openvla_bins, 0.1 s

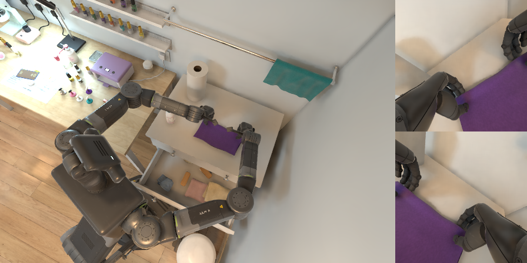R 226 14 1160, -19 38 91, 34 -84 42, 26, tips 15 27 124, 21 67 125, 4 68 125, -12 67 121, -27 67 109. L 61 -61 1184, 6 49 87, -50 77 -40, 24, tips 15 -27 124, 21 -66 125, 4 -66 125, -13 -66 122, -29 -67 110. Base. Camera 1397, 5 -41 -91

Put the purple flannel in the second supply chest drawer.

128 127 123 129 128 128 69 128 130 128 128 126 128 128 127 128 128 128 128 128 126 128 128 126 123 128 128 128 67 128 127 128 128 130 128 128 129 128 128 130 128 129 129 128 128 128 128
